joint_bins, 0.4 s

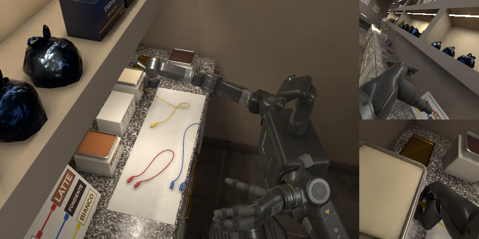R joints 81 46 -53 45 42 -93 107, 613 -563 935, 36 20 -91, -31 -90 -32, 1, tips 15 35 105, 19 57 108, 6 45 63, -10 43 56, -22 42 51. L joints 35 99 32 128 65 -77 126, 367 378 1397, 92 -35 -16, -38 -90 -21, 96, tips 15 12 123, 21 -106 124, 4 -106 125, -13 -107 122, -28 -104 102. Torso joints 253. Base. Camera 518 755 2046, -6 -70 -71, -100 4 4

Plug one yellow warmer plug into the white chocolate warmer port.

129 127 128 126 128 128 127 9 126 115 135 126 140 135 128 128 128 128 128 128 128 128 128 128 128 128 128 128 128 128 255 128 128 128 128 128 128 128 128 128 128 128 128 128 128 128 128 128 128 128
